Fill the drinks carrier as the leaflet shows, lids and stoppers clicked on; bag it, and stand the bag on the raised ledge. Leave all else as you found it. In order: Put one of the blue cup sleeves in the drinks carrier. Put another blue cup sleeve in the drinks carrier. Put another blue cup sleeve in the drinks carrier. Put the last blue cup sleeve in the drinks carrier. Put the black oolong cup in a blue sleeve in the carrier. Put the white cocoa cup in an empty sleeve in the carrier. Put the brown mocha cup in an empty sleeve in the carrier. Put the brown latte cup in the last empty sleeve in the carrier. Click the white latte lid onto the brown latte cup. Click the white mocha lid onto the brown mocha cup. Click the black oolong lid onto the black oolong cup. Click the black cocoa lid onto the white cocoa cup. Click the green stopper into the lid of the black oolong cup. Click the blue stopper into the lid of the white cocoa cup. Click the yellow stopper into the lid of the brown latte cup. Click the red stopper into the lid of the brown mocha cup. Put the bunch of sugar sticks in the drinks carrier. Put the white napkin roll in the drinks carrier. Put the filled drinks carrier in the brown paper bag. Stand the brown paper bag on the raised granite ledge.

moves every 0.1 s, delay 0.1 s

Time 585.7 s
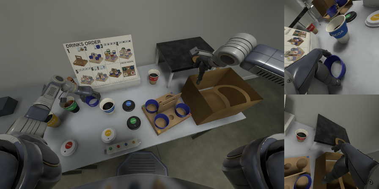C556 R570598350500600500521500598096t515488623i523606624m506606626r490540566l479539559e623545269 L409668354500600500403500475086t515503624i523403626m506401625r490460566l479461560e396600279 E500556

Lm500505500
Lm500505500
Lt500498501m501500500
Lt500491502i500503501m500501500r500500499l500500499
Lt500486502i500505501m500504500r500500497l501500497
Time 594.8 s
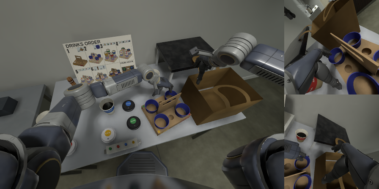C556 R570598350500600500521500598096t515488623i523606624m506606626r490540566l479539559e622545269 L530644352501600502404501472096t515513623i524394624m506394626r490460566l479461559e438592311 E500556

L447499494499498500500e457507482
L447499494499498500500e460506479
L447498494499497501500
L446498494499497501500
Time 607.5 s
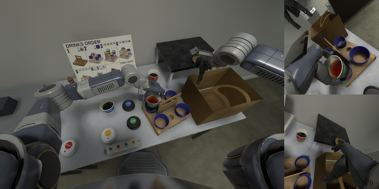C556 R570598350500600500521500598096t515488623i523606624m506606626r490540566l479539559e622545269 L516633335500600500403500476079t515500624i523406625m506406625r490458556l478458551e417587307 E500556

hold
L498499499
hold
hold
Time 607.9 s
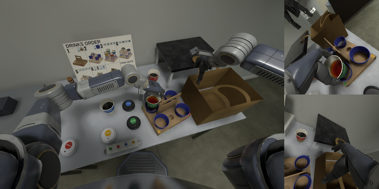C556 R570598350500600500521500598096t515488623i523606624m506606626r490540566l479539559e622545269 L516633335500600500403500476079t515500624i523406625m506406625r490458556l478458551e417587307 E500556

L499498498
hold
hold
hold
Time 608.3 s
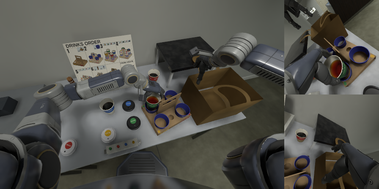C556 R570598350500600500521500598096t515488623i523606624m506606626r490540566l479539559e622545269 L516633335500600500403500476079t515500624i523406625m506406625r490458556l478458550e417587307 E500556

hold
hold
L499499499
hold
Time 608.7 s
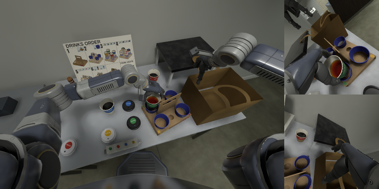C556 R570598350500600500521500598096t515488623i523606624m506606626r490540566l479539559e622545269 L516633335500600500403500476079t515500624i523406625m506406625r490458556l478458551e417587307 E500556

hold
hold
hold
Lt499478500i500512501r499499500
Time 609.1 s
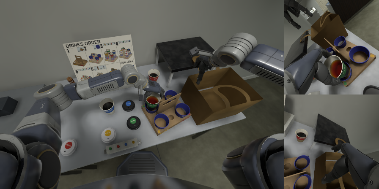C556 R570598350500600500521500598096t515488623i523606624m506606626r490540566l479539559e622545269 L516633335500600500403500476079t515500624i523406625m506406625r490458556l478458551e417587307 E500556

hold
hold
hold
hold
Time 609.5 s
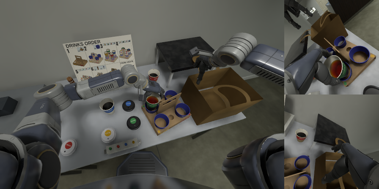C556 R570598350500600500521500598096t515488623i523606624m506606626r490540566l479539559e622545269 L516633335500600500403500476078t514499624i524406625m506406625r489457556l478458550e417587307 E500556

hold
hold
L499509499501500500500
L498520499t502478500i499512501
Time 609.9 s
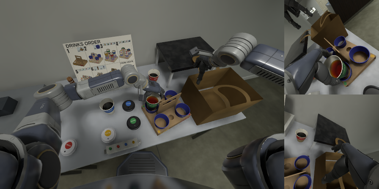C556 R570598350500600500521500598096t515488623i523606624m506606626r490540566l479539559e622545269 L516633335500600500403500476078t514499624i524406625m506406625r489457556l478458550e417587307 E500556

L498524498501500500500
L499524498
L499522499e502508496
L499519499e501506497
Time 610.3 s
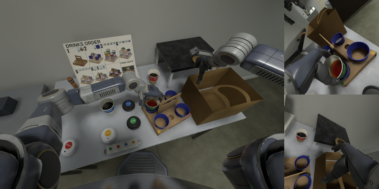C556 R570598350500600500521500598096t515488623i523606624m506606626r490540566l479539559e622545269 L516643335500600501403500476078t515499624i524406625m506406625r489457556l478458550e417593304 E500556

L499515499e502506497
L499512498e502506497
L499506498e501503498
L499501499
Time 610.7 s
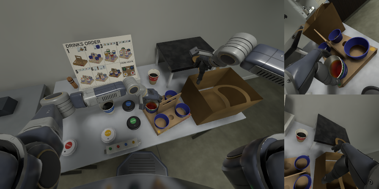C556 R570598350500600500521500598096t515488623i523606624m506606626r490540566l479539559e622545269 L516651335500600501403500476078t515499624i524406625m506406625r489457556l478458550e418595303 E500556

hold
hold
hold
hold
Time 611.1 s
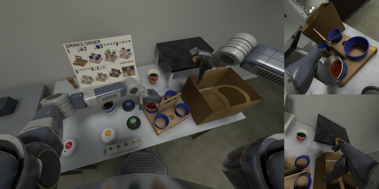C556 R570598350500600500521500598096t515488623i523606624m506606626r490540566l479539559e622545269 L516652335500600502403500476078t515500624i524406625m506406625r489457556l478458550e418596303 E500556

hold
hold
hold
hold
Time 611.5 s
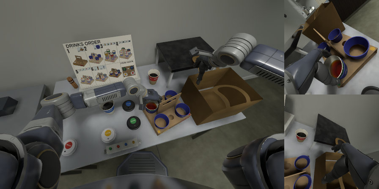C556 R570598350500600500521500598096t515488623i523606624m506606626r490540566l479539559e622545269 L516652335500600502403500476078t515500624i524406625m506406625r489457556l478458550e418596303 E500556

hold
Lt501487501i499507501m500507500
Lt500498500i500501500m500501500
Lt500501500i500499500m500499500
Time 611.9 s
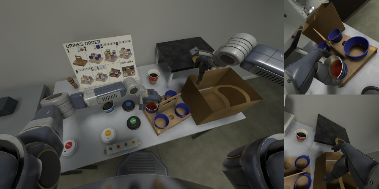C556 R570598350500600500521500598096t515488623i523606624m506606626r490540566l479539559e622545269 L516652335500600502403500476079t515500624i523406625m506406625r489457556l478458550e418596303 E500556

Lt500502500i500498500m500498500
Lt500502500i500497500m500497500
L499500499t500505500i500494500m500494500r500501501l500501501
Lt500510499i500494500m500490500r500500503l501503503
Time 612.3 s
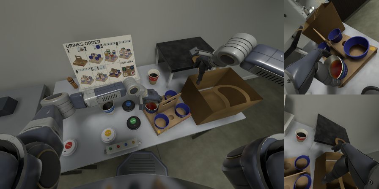C556 R570598350500600500521500598096t515488623i523606624m506606626r490540566l479539559e622545269 L516652335500600502403500476085t515503624i524403625m506403625r489457556l478458550e418596303 E500556

Lt500508499i500495500r500501504l500501504
Li500497499m500496500r500502507l500501503
Ll501501505
L500495499r500501505l501501504
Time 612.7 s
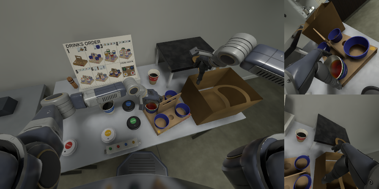C556 R570598350500600500521500598096t515488623i523606624m506606626r490540566l479539559e622545269 L516652335500600502403500476096t515513623i524397625m507394625r490459561l478460554e418596303 E500556

L499484499i500497499l501500504
L495475499
L484475499
L472482499500501500500e477490493
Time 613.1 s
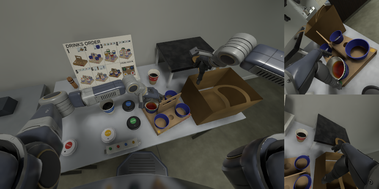C556 R570598350500600500521500598096t515488623i523606624m506606626r490540566l479539559e622545269 L515646335500600502403500476096t515513623i524395625m507394625r490460566l479461559e416594303 E500556

L460490500500503500500
L452496499500503500500
L450498499499503500500
L450498499499503500500e472497474
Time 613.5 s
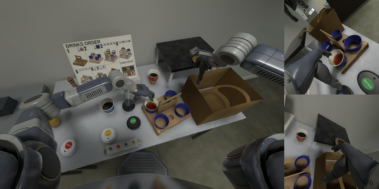C556 R570598350500600500521500598096t515488623i523606624m506606626r490540566l479539559e622545269 L499641336500600502402500479096t515513623i524394624m507394625r490460566l479461560e404591296 E500556

L451498499499503500500e474495474
L451498499499503501500e478497474
L451498500500503501500e481497474
L451498500500503500500e483497475
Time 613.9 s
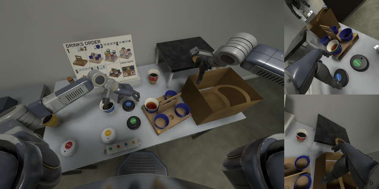C556 R570598350500600500521500598096t515488623i523606624m506606626r490540566l479539559e623545269 L477640336500600501401500483096t515513623i524394624m507394625r490460566l479461560e392590284 E500556

L451498500499503500500e486497477
L451498500e488496479
L451498499499502501500e490494482
L459499499499503501500e493496487
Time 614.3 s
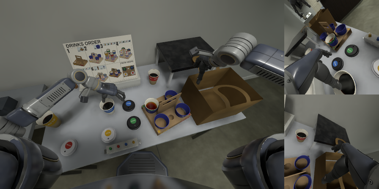C556 R570598350500600500521500598096t515488623i523606624m506606626r490540566l479539559e623545269 L455639336500600501401501487096t515513623i524394624m507394625r490460566l479461560e385589272 E500556

L479499499e497498495
Le499498500
L501500500500500500500
L501500499
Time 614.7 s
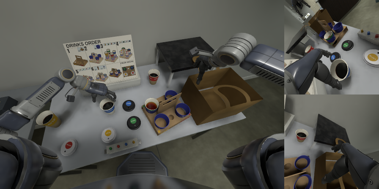C556 R571598351500600500521500598096t515488623i523606624m506606626r490540566l479539559e623545270 L444639336500600500401500490096t515513623i524394624m507394625r490460566l479461560e383588269 E500556

hold
hold
hold
hold
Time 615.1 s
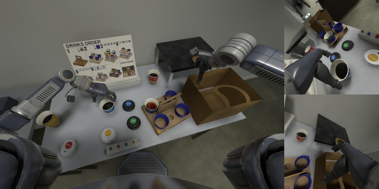C556 R570598351500600500521500598096t515488623i523606624m506606626r490540566l479539559e623545270 L444639336500600500401500490096t515513623i524394624m507394625r490460566l479461560e383588268 E500556

hold
hold
hold
hold
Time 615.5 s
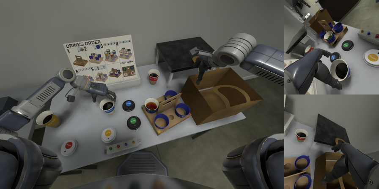C556 R570598350500600500521500598096t515488623i523606624m506606626r490540566l479539559e623545270 L444639336500600500401500490096t515513623i524394624m507394625r490460566l479461560e383588268 E500556

hold
hold
hold
hold
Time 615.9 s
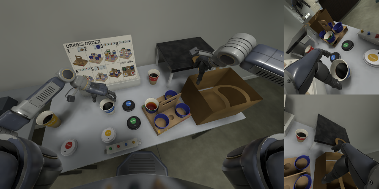C556 R570598351500600500521500598096t515488623i523606624m506606626r490540566l479539559e623545270 L444639336500600500401500490096t515513623i524394624m507394625r490460566l479461560e383588268 E500556

hold
hold
hold
hold
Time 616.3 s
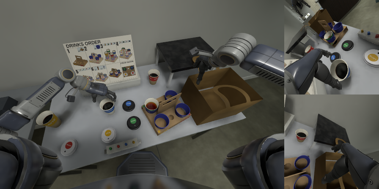C556 R570598351500600500521500598096t515488623i523606624m506606626r490540566l479539559e623545270 L444639336500600500401500490096t515513623i524394624m507394625r490460566l479461560e383588268 E500556

hold
L500510499
L500520499500500501500
L500522500
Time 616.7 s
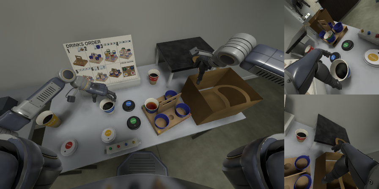C556 R570598351500600500521500598096t515488623i523606624m506606626r490540566l479539559e623545270 L444641336500600500401500490096t515513623i524394624m507394625r490460566l479461560e384589268 E500556

L500520499
L500518499e503506501
L500516499e502504501
L500509499
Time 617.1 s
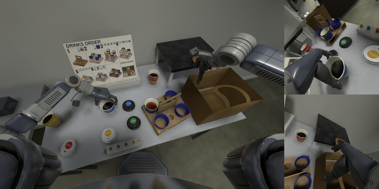C556 R570598350500600500521500598096t515488623i523606624m506606626r490540566l479539559e623545269 L444650336499600500401499490096t515513623i524394624m507394625r490460566l479461560e386593268 E500556

L500502499
hold
hold
hold
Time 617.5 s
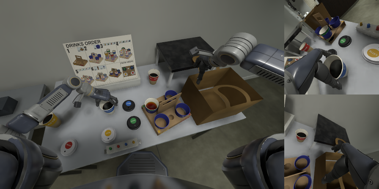C556 R570598351500600500521500598096t515488623i523606624m506606626r490540566l479539559e623545269 L444653336499600500401499490096t515513623i524394624m507394625r490460566l479461560e386593268 E500556

hold
L501499499
hold
hold
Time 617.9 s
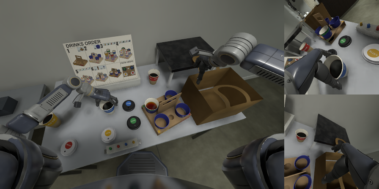C556 R570598351500600500521500598096t515488623i523606624m506606626r490540566l479539559e623545270 L445653336499600500401499490096t515513623i524394624m507394625r490460566l479461560e386593268 E500556

L500500499
hold
hold
hold
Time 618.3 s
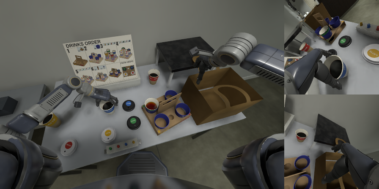C556 R570598351500600500521500598096t515488623i523606624m506606626r490540566l479539559e623545270 L445653336499600500401499490096t515513623i524394624m507394625r490460566l479461560e386593268 E500556

hold
hold
hold
hold
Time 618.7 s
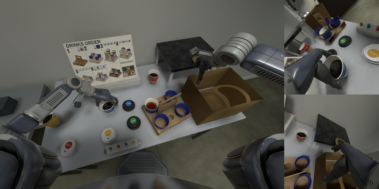C556 R570598350500600500521500598096t515488623i523606624m506606626r490540566l479539559e623545270 L445653336499600500401499490096t515513623i524394624m507394625r490460566l479461560e386593268 E500556

hold
hold
hold
hold
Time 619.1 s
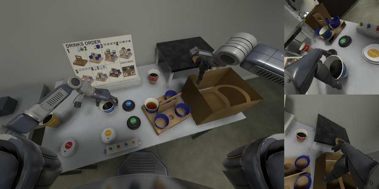C556 R570598351500600500521500598096t515488623i523606624m506606626r490540566l479539559e623545270 L445653336499600500401499490096t515513623i524394624m507394625r490460566l479461560e386593268 E500556

hold
Lt500497501i500501501m500501500
Lt500490502i500505501m500505500
Li500506501
